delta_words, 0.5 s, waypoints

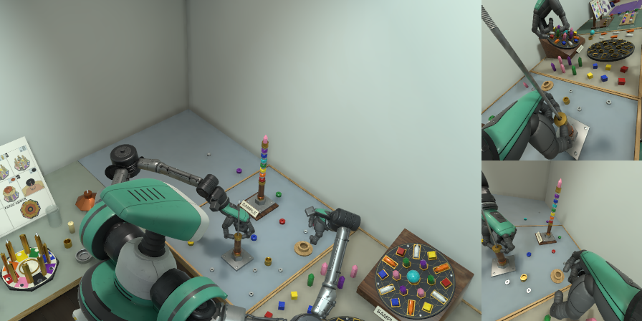R 270 1290 1184, -32 95 1, 3 0 100, 24, tips 17 20 106, 17 74 108, 6 44 74, -10 40 66, -21 40 59. L 41 1392 1243, 1 95 -32, -100 -2 -8, 10, tips 18 -29 106, 18 -64 107, 6 -44 64, -10 -41 58, -22 -41 52. Base. Camera 2257, 2 64 77, 100 -4 0

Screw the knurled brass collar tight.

R right 0 open 1t500499500i500500500m500500500l500500500 L left 1 up 1 near 1 tipnear 1 cw 57 tipright 1 close 10t500497498i501506498m500499499r500498498l500499499 B500500500
